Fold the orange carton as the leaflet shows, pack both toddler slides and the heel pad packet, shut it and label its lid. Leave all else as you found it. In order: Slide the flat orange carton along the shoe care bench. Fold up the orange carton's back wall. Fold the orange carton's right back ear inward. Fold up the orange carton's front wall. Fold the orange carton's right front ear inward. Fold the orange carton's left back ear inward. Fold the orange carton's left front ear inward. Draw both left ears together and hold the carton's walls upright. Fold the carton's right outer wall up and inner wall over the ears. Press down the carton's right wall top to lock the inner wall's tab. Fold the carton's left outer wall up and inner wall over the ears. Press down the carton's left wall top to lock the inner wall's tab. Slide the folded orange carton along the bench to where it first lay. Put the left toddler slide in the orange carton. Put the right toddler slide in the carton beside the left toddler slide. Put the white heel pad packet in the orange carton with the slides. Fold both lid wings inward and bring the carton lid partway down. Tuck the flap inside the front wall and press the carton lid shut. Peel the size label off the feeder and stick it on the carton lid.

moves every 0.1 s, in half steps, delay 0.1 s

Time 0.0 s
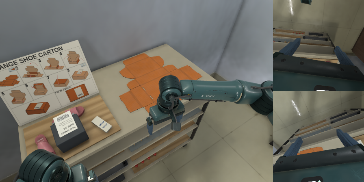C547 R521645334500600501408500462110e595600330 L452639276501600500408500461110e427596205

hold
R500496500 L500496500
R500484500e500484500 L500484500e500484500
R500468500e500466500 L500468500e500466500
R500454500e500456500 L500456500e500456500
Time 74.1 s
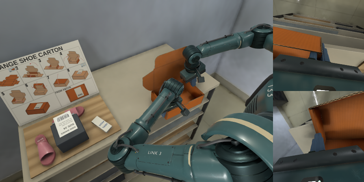C547 R568657402526596513413529459000e626595410 L529671366495599512410500455009e486627300

R544430540492498515500 L495500504
R559448557491496519500e600470510 L476500527498498501500
R565462563489496522500 L454500552498494501500
R567468563489496520500 L446500562500492500500
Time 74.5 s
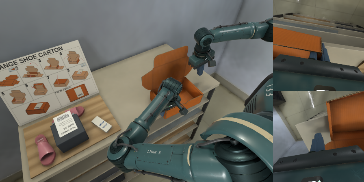C547 R578642413514599507412515456000e648588413 L525671370495599511411500455009e486625302

R567466565489496520500 L444502563501494502500
R565466565489496522500 L444502563501494502500
R565468563491496521500 L444500561500494500500
R559472557490496517500 L454500552500494500500
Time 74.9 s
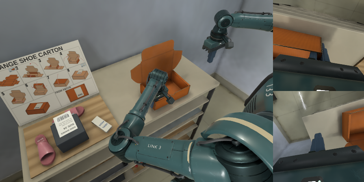C547 R591636426500600499412499453000e664588411 L514671382494599511413500451009e487624307

R553474550492496515500 L465502539501496502523
R543480542495498512500 L481502520501498502500
R534484534496498509500 L493492506
R519492518497500505500 L501454502e491478506
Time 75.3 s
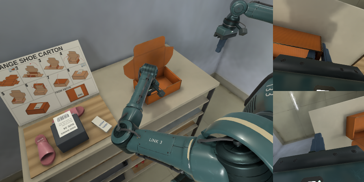C547 R604629438487599492414485451000e677587407 L506671390494599510414500449025e488622312

R505498505499500502500 L501416502e486462510
L498408499
R500500500 L492420494500504500540
L471438483500514500540
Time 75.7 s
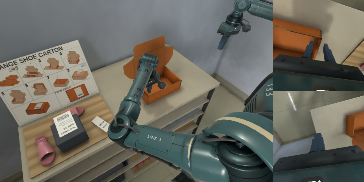C547 R605629439485598491415482451000e677587407 L505654390493599511414500449032e485614314

L446458469500524500540
L426470458502532499534
L420476451502536499500
L420482443502538499500
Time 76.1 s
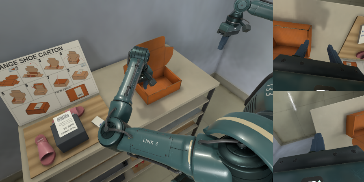C547 R605629439485598491415483451000e677587407 L495645384495599513407500464064e480610306

L421490437502540499500
L424496434502540499500
L425500429502540499500
L427500429500538500500
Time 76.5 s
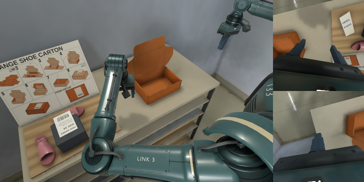C547 R605629439485598491415483451000e677587407 L476643368501599516400501496080e473605283

L427500429500538500500
L427500429502540499500
L427500429502540499500
L427500429502538499500
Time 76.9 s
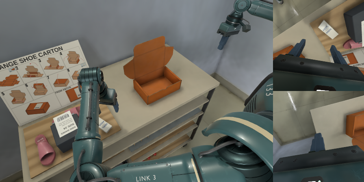C547 R605629439485598491415483451000e677587407 L462643354505598517403502522080e472602271

L427500429502540499500
L427500429500540500500
L427500429500538500500
L423502432502540499500
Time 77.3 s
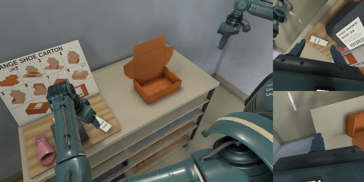C547 R605629439485598491415483451000e677587407 L446643338511598516413501550080e472598262

L425508437502540499500
L428510447502536501500
L435512460502530501500e496500522
L463508479500518500500e495494520
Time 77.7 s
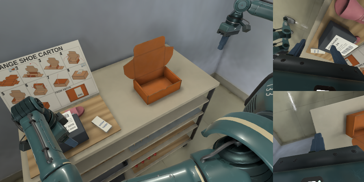C547 R605629439485598491415483451000e677587407 L427644323516598515433500574080e472597263

Le498498509
L501500502
hold
hold
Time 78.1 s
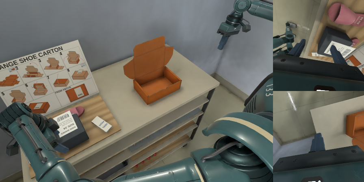C547 R605629439485598491415483451000e677587407 L424645321517598514437500578080e472597264

hold
L500500500
R501500498
hold
hold
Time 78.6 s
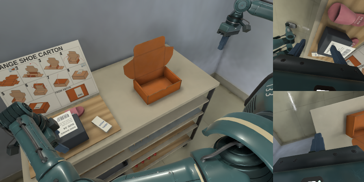C547 R605629439485598491415483451000e677587407 L424645321516598513437500578080e472597264

hold
B501502500
B505508500
B511516499
R496500501 B516523498
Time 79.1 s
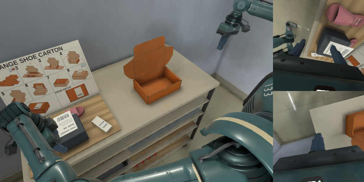C547 R602629439485598491415482451000e674587407 L421645321516598514437500578080e468597264

B520528498
B521530498
B520529498
B517525498
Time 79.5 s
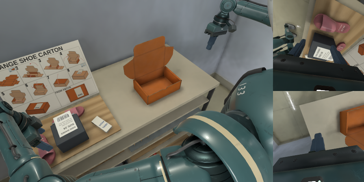C547 R587629440485598491414483451000e659587408 L405645324517598513437500578080e452597266

B513519499
B508512500
hold
hold
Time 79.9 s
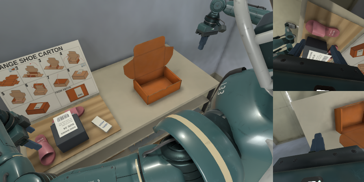C547 R580629441485599491414483452000e652587408 L398645325517598513438500578080e445597267

hold
hold
hold
hold
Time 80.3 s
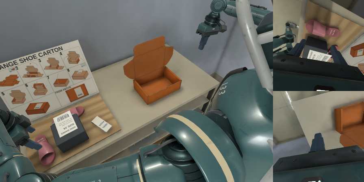C547 R581629441485598491414483452000e652587408 L398645325517598513438500578080e445597267

hold
L498534494500502500500
L495566491500504500494
L495572491
L498562494500502500490
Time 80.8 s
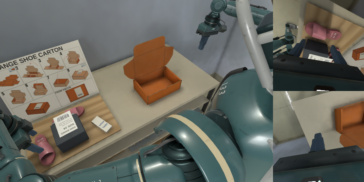C547 R580629441485598491414483452000e652587408 L398652323517598513439500579076e446599266

L499554498
L500550500498500501477
L500532500
L500516500
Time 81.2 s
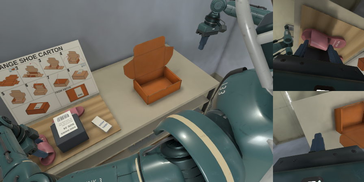C547 R580629441485598491414483452000e652587408 L398666323517598512439501580053e446603268

hold
hold
hold
hold
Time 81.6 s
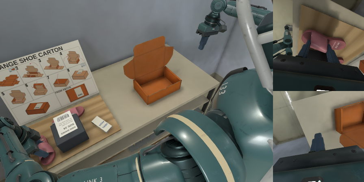C547 R581629441485598491414483452000e652587408 L398666323517598512439501580048e446603269

L497484497
L495456495
L492424494
L496408495502498499500
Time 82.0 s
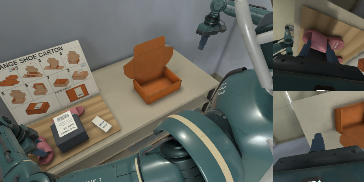C547 R580629441485598491414483452000e652587408 L397662322517598512439501580046e446602268

L513416509500492500500
L535434524500486500500
L561464541500478500500
L579488555500472500500
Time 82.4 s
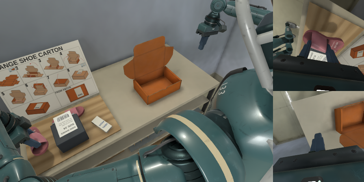C547 R580629441485598491414483452000e652587408 L400644324516598514435500576045e446597264

L587498561500470500500e502492485
L587498561502470499500e500494494
L590498563502470499500
L590500563502470499500
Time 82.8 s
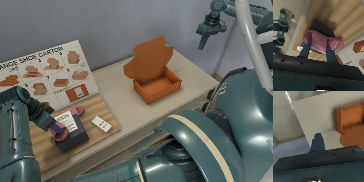C547 R580629441485598491414483452000e652587408 L421642339512598517418500558045e446596262

L587498561502470499500
L587498561500468500500
L587498561500468500500
L587498561501470498500
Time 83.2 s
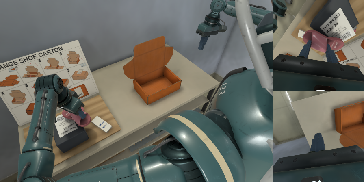C547 R580629441485598491414483452000e652587408 L440642352507598519407499537044e445600269

L587498561501470498500
L587498561502468499500
L587498561502470499500
L587498559501470498500e514518581
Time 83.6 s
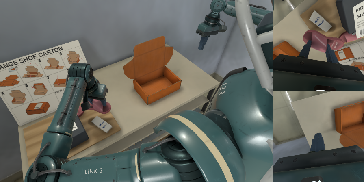C547 R580629441485598491414483452000e652587408 L457641365503598521402500518044e446605280

L587498559499470498500e520516588
L585498562500470500500e525512591
L586500564502472499500e534512594
L582502565502474499500
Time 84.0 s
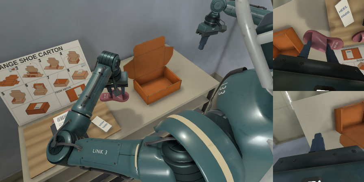C547 R580629441485598491414483451000e652587408 L478641380498598521400500493044e451609304

L580504567500476500500
L579506570499478498500
L580506572501478498500
L580508572502478499500
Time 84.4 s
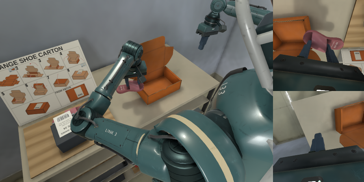C547 R580629441485598491414483452000e652587408 L493641393495598520403500477044e460611320

L577508570500478500500
L577508570500480500500
L572506567502482499500
L569506562502482499500
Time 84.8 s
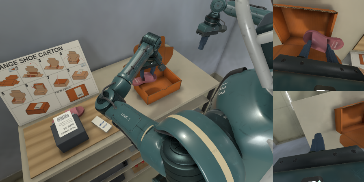C547 R580629441485598491414483452000e652587408 L513643411492598518409500459044e480610341

L555506551502484499500
L540504539502488499500
L520502521
hold
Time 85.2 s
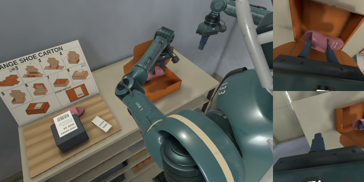C547 R580629441485598491414483452000e652587408 L523644422490598518414500450044e492607348

hold
L498500501500500500500
L500500500
L500506500
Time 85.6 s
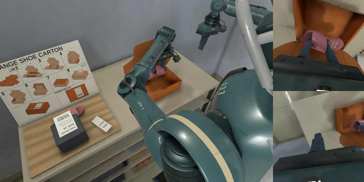C547 R580629441485598491414483451000e652587408 L524644422489598518414500450044e492607348

L500534500500502500500e497508497
L500564500500504500500
L502574499
L502568499
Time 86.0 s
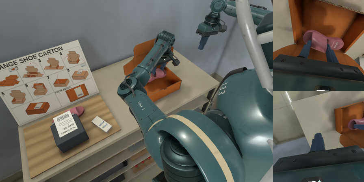C547 R580629441485598491414483452000e652587408 L524652422490598518413500451044e492610347

L500554500500500500500
L499542502
L496534507
L494526510
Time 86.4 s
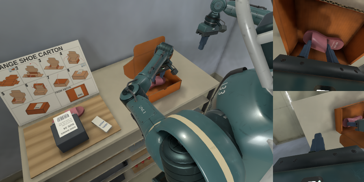C547 R580629441485598491414483452000e652587408 L524664422490598518413500451044e493615346

L495514505
L499508502500500500520
L498508501
hold
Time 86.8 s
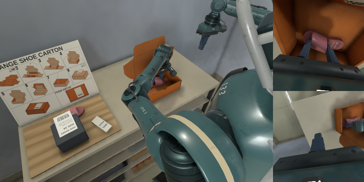C547 R580629441485598491414483452000e652587408 L523667424490598518413500451053e495616346

hold
hold
hold
L504456493
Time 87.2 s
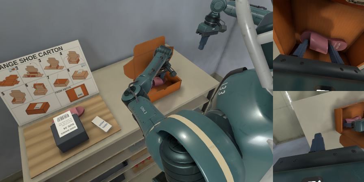C547 R580629441485598491414483452000e652587408 L523668424490598518413500451065e495616346

L507414486
L502412477
L493432467498500501514e465478493
L465458456e447490479
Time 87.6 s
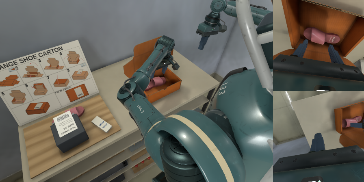C547 R580629441485598491414483452000e652587408 L523650418490598518413500451069e489611345

L440478446498498499500e431504461
L423486438497498497500
L419488437
L419490437496500499500
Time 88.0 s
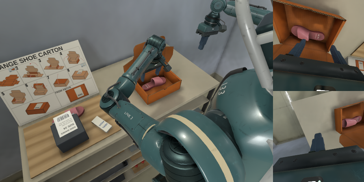C547 R580629441485598491414483451000e652587408 L510647407491598517413501451079e477612338

L417488438e429488436
L417490438496498499500e427476431
L415490440e437480430
L411490447496500499500
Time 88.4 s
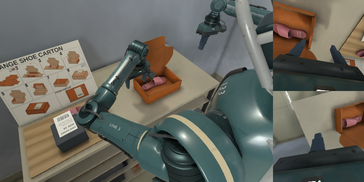C547 R580629441485598491414483452000e652587408 L490644391491599515413500450079e458610319

L407494457495500497500
L402496468
L398498476498498499500
L400500482496498499500
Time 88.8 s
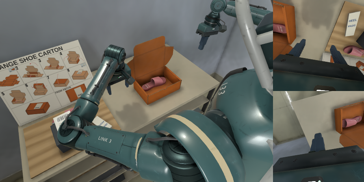C547 R580629441485598491414483452000e652587408 L469643383493599513414501450079e451607306

L396500485
L397500487498500499500
L396500485498500499500
L398500484498498501500
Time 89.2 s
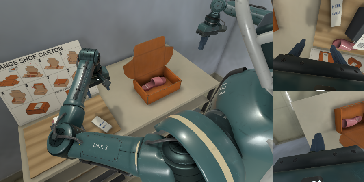C547 R580629441485598491414483452000e652587408 L445643380495599510414501449079e448605300

L400500484498498501500e492480494
L399502480496500499500
L400506475
L415510469498498501500
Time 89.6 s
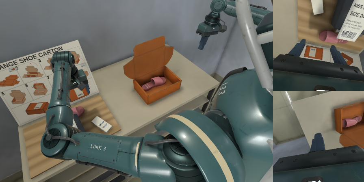C547 R580629441485598491414483452000e652587408 L426643376495600508414500449079e447602299

L431510469498498501500
L461506479
hold
L500500500
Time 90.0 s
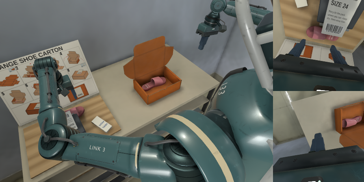C547 R580629441485598491414483452000e652587408 L414645370496600507414500448079e447601298

hold
L500506500
L499534502500498500500
L497564503500494500494
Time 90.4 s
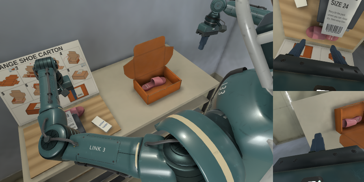C547 R581629441485598491414483452000e652587408 L414648370495600507415500448079e447602298

L497570503
L499562502500498500490
L501554502
L500548500500500500477
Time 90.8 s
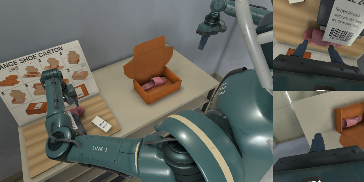C547 R580629441485598491414483452000e652587408 L413662371495600507416500446066e449607299

L500532500
L500514500
hold
hold
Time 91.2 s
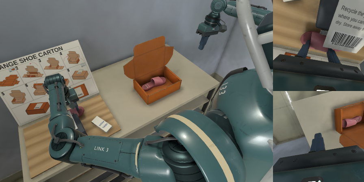C547 R581629441485598491414483451000e652587408 L413666371495600507416500446050e450609299

hold
hold
L499486502
L498460507e495476504
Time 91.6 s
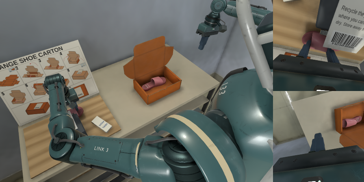C547 R581629441485598491414483452000e652587408 L413666371495600507416500445047e450609299

L499428511
L503412512
L524416512
L549430514
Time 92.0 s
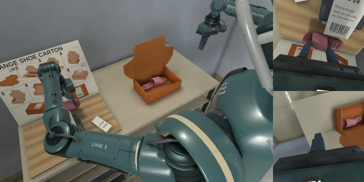C547 R580629441485598491414483452000e652587408 L415648374495600507416500446045e448601301

L576460513
L592484512
L601496512500502500500
L603498513
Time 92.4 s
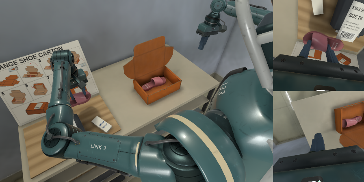C547 R580629441485598491414483452000e652587408 L434642377495600507416499446045e448603299

L603498512e505508509
L603498512e506506515
L603496513499502498500e510508522
L603498513
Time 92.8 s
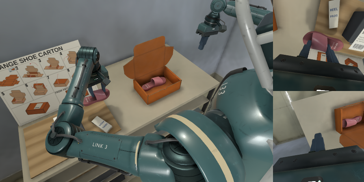C547 R580629441485598491414483452000e652587408 L457641380495600507415500447045e449604303

L602498516
L600498518502502499500e517502541
L599500523e519490547
L599502527e528494557
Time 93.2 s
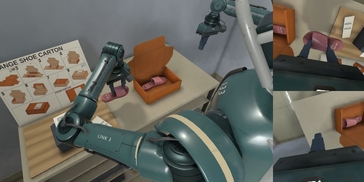C547 R580629441485598491414483451000e652587408 L479641384495600508415500448045e453605312

L599502535499502498500e539500566
L596504540e539484566
L593506543e545484567
L592506548e555496566
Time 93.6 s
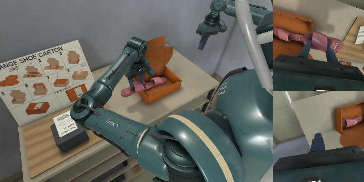C547 R580629441485598491414483451000e652587408 L500642392495600507414500449045e462603327

L592508548e563502564
L591506546502502499500e566498561
L589506544
L584506543500502500500
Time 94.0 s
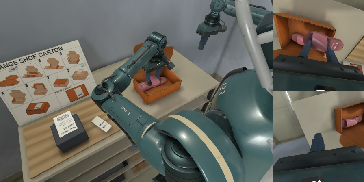C547 R580629441485599491414483451000e652587408 L518643402495600508414500449045e472603337

L566506536
L549504526
L526502512
hold
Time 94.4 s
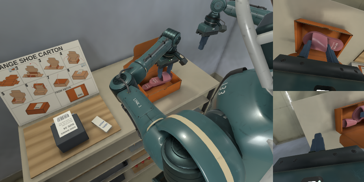C547 R580629441485598491414483451000e652587408 L531644409495600507414499450045e487602347

L500500500
hold
L500504500
L500534500499502498500
L500564500
